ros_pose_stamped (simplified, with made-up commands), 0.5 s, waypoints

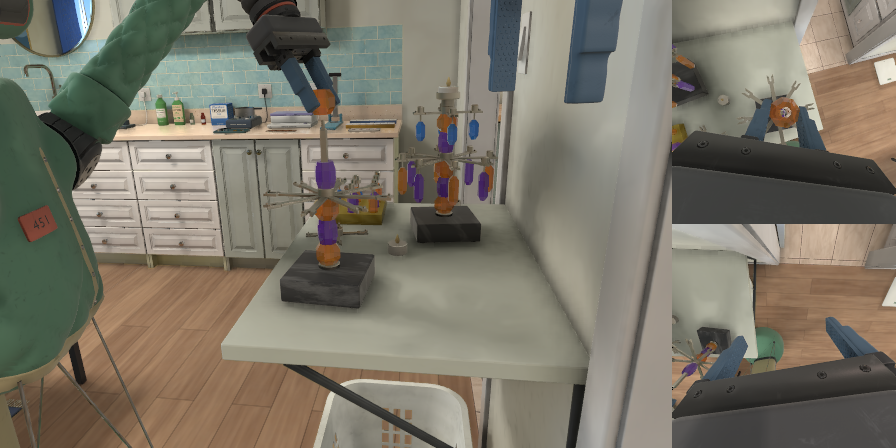R 730 -447 326, 0 0 -100, 0 -100 0, 110. L 595 -97 291, 40 -36 -84, -67 -74 0, 36. Base. Camera 552 -799 345, 8 94 -32, 99 -9 -4
right_pose: {position: {x: 0.7305, y: -0.4472, z: 0.3261}, orientation: {x: -1.000, y: 0.000, z: 0.001, w: 0.001}}
right_gripper: {position: 0.1100}
left_pose: {position: {x: 0.5950, y: -0.0968, z: 0.2911}, orientation: {x: 0.894, y: -0.347, z: 0.263, w: 0.102}}
left_gripper: {position: 0.0356}
base: {forward: 0.0000, left: 0.0000, turn_left: 0.000}

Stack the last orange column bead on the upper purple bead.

right_pose: {position: {x: 0.7312, y: -0.4475, z: 0.3254}, orientation: {x: -1.000, y: 0.000, z: 0.000, w: 0.000}}
left_pose: {position: {x: 0.5952, y: -0.0964, z: 0.2587}, orientation: {x: 0.893, y: -0.350, z: 0.262, w: 0.102}}
left_gripper: {position: 0.0316}
